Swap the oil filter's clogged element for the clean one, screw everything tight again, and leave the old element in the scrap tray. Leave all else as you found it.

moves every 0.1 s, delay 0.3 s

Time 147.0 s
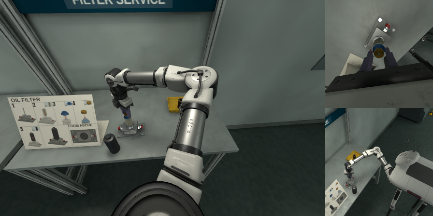C544 R449624366500600500589500454035e530552328 E495544

R500500500499445501500
R500500500500444501500
R500500500500444500500
R499500500499445500500
R499500500499445500500
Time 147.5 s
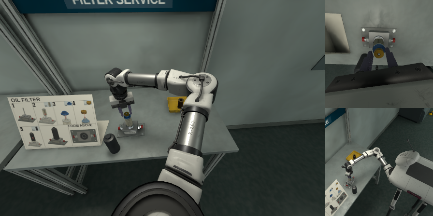C544 R449624366500600500578500562035e532557329 E495544

R500501500499444500500
R500500499500444500500
R500500499500445501500
R500500500499445501500
R500500501499444500500
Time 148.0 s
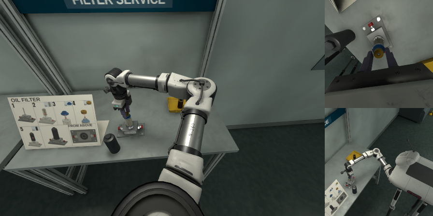C544 R449624365500600500496500600035e532561330 E495544

R500500500499444500500
R500500499499445500500
R500500500500446500500
R500500500500451500500
R500500500499460500465
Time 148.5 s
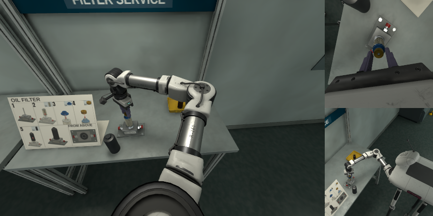C544 R449624365500600499412500548035e532565331 E495544

R500500500499476500500
R500500500500491500500
hold
R500500500
hold
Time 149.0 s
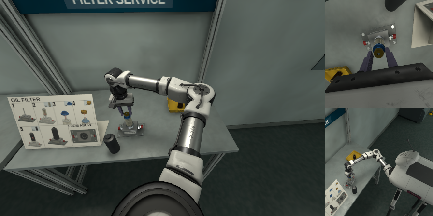C544 R449624365500600500400500491029e532567331 E495544

R500500500500502500500
R500500500500515500500e501503500
R500500500500531500500
R500500500501544500500
R500500500501553500500
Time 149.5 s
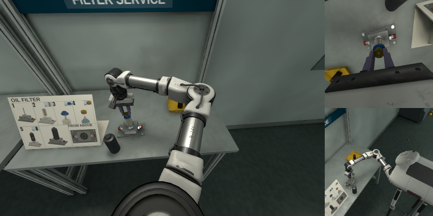C544 R449624365500600500400500500024e532567331 E495544

R500500500501558500500
R500500500501559499500
R500500500501558499500
R500500500501558499500
R500500500501558499500
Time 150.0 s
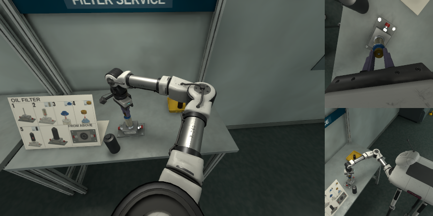C544 R449624365499600500443500582024e533565330 E495544

R500500500501558499500
R500500500501558499500
R500500501501558499500
R500500501501559500500
R500500501501557499500
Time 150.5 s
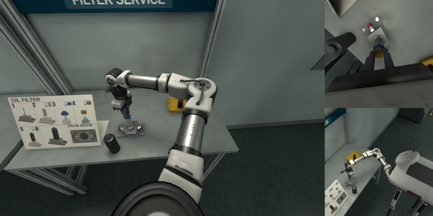C544 R449624365500600500546500589024e532560330 E495544

R500500501501547499500
R500500501501535499500
R500500501501525499500
R500500501501518499500
R500500501501515499500
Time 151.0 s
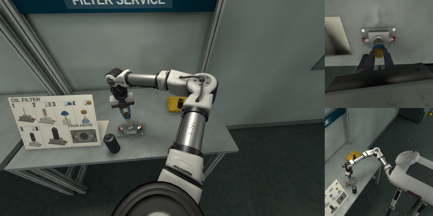C544 R449625365499600499599501513024e531556329 E495544

R500500501501514499500
R500500501501514499500
R500500501501515499500
R500500501501515499500
R500500501500514500500
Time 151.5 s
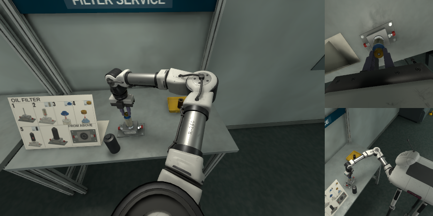C544 R449625365500600500599500485024e531554329 E495544

R500500501500511500500
R500500501500509500500
R500500500500499500500
hold
hold
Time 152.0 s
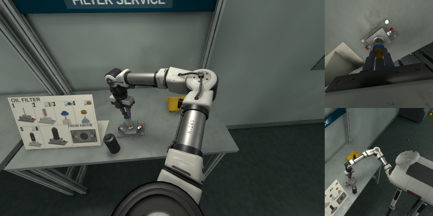C544 R449625365500600500595500468024e530553329 E495544

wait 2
R500500500500504500500
R500500500500510500500
R500500500500513500500
R500500500500512500500
hold
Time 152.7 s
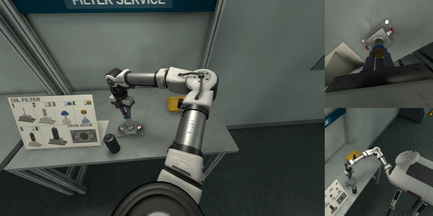C544 R449625365499600500594500465024e531553329 E495544

hold
hold
R500500500500503500518
hold
hold
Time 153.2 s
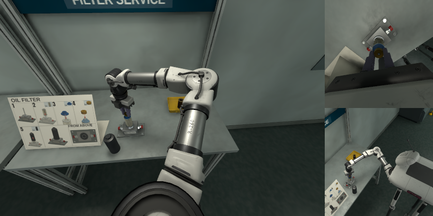C544 R449625365499600500590501457024e531552328 E495544

hold
hold
hold
hold
hold
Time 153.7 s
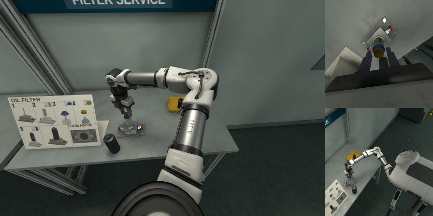C544 R449625365499600500590501456042e531552328 E495544

R500490500500498500500
R499481499500494500504
R496481493500481500500
R493487487500467499511
R489493480500457500500
R485496474500452500519
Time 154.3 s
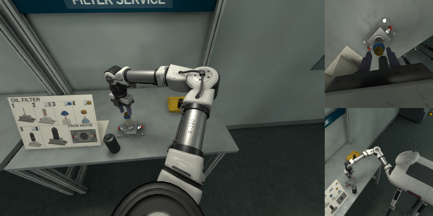C544 R448619364499600500595501468042e531550328 E495544

R484499471500451500500
R483500469500451500507
R483502469499451500500
R483503469499451500507
R483505470500451500500
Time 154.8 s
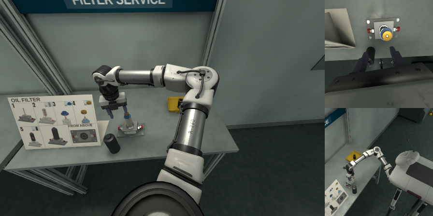C544 R441617350500600501586500552068e529552329 E495544

R484506472500452500504
R487508477499456500500
R491510483499462499500
R495512491500475500500
R498512496500487500500e499512503
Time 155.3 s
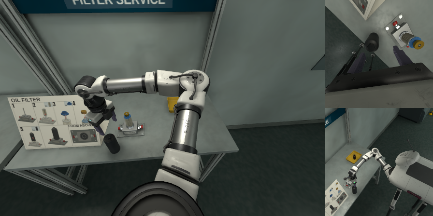C544 R433619336500600501521499598079e523557332 E495544

R500509499
R500507500500499500500
hold
hold
hold
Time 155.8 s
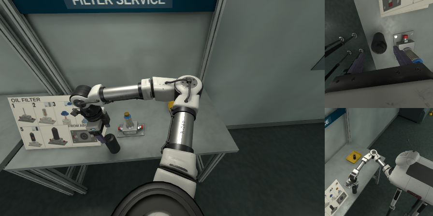C544 R431625332500600501488499599079e522561333 E495544

R500511501
R500522501
R499530500
R499532500
R499527500
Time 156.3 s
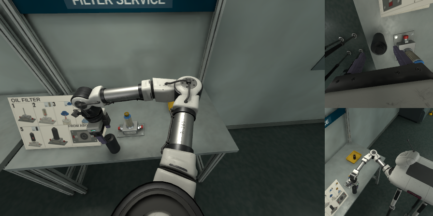C544 R431628333500600501488499599079e521564334 E495544

R500519500
R500512500
R500507500
R500504500
R500501500
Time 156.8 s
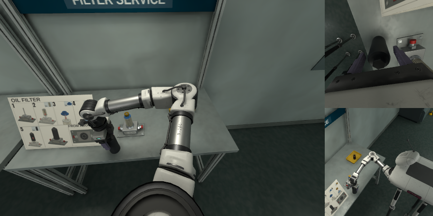C544 R431642332500600501488499599079e520570335 E495544

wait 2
R500500500500500500460
R500500500500500500460
R500500500500500500460
hold
R500500500500500500460
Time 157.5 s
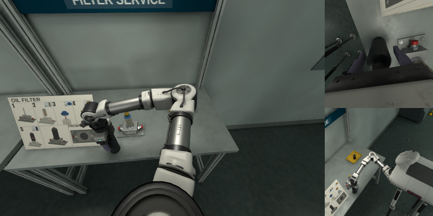C544 R431643332500600501488499599079e520570335 E495544

R500500500500500500460
R500500500500500500490
R500500500500500500490
R500500500500500500490
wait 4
R500489500500494500500
R500477501500487500500
R501463502500474500500
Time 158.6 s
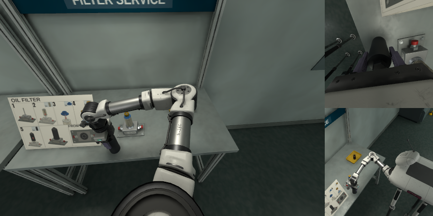C544 R431643332500600501488499599058e520570335 E495544

R502454504499461500500
R504451507499453499500
R506453511499451499500
R508456515499451500500e506494497
R511460520499451500500
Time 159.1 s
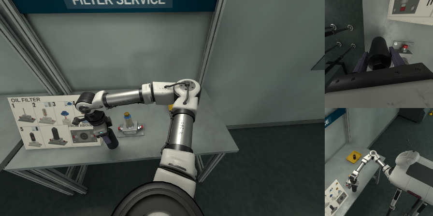C544 R431626334500600501445499583058e522561333 E495544

R515466527500450500500
R518471533500450500500
R522477538499451500500
R524483540499451500500
R522489537500455500500e508491495
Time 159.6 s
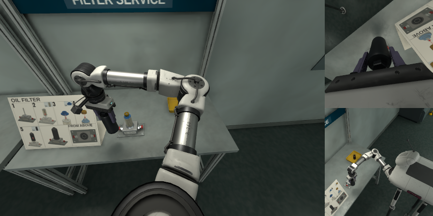C544 R437605345500600500400499506058e527560332 E495544

R517495530501461500500e505490496
R510499519501471500500e502498499
R506504510500481500500
R503506504500490499500
R501505501
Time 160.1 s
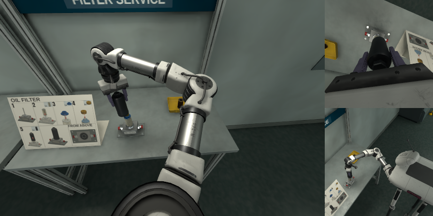C544 R448598364500600500430500429058e530559330 E495544

R499502500500499500500
hold
hold
hold
R500509499
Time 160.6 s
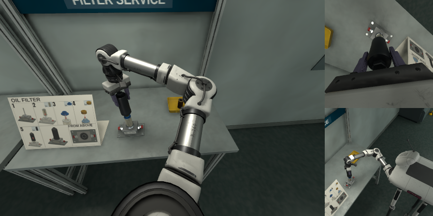C544 R449601365500600500437500423058e530560330 E495544

R501520499
R501530499
R500535500
R500537499
R500535499
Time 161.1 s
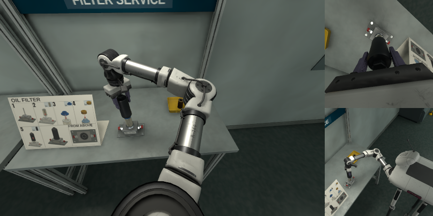C544 R449609365500600500436500423058e532564331 E495544

R500529499
R500521500
R500514500
R500509500
R500507500
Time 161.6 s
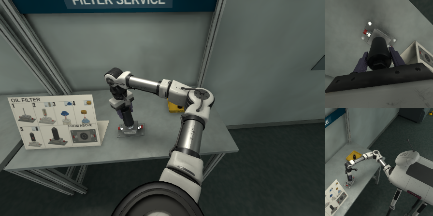C544 R449627365500600500436500423058e533572331 E495544

R500505500
hold
hold
R498502500501516500500
R498501500501534500500
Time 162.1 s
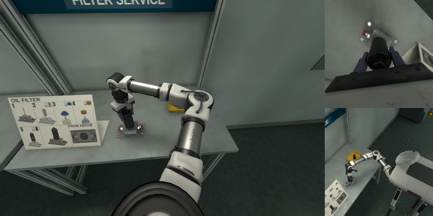C544 R449629365500600500436500423058e533574331 E495544

R498501501501548500500
R498501501501556499500
R498501502501559499500
R499501502501560499500e497499501
R499501502501560498500
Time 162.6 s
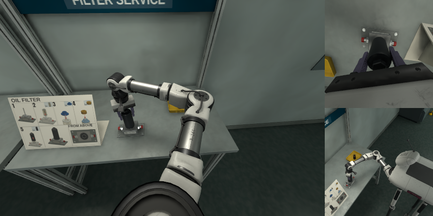C544 R449629365499600499403499477058e533573331 E495544

R500501502501560498500
R500501502501560498500
R501501502501561497500e498499501
R501501502500561498500
R502501501500560498500
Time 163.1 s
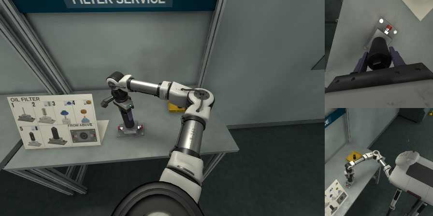C544 R448628365498600500436499577058e533571331 E495544

R502501501500560498500
R502501501500560498500
R502501500500560498500
R503501499500559499500
R503501499500559499500
